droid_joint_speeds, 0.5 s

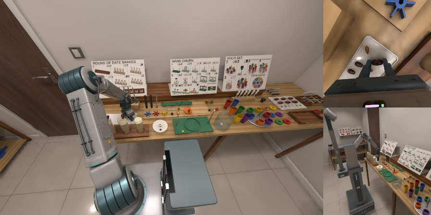R joints 66 47 -22 104 28 36 35, 123 -506 21, 0 0 -100, -63 77 0, 35. Torso joints 524. Base. Head -95 47. Camera -84 70 736, -6 -69 -73, -100 8 0

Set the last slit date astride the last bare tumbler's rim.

[0.00, 0.00, 0.00, 0.01, 0.00, 0.00, 0.00, 0.71, 0.000, 0.000, 0.000, 0.000, 0.00, 0.00]
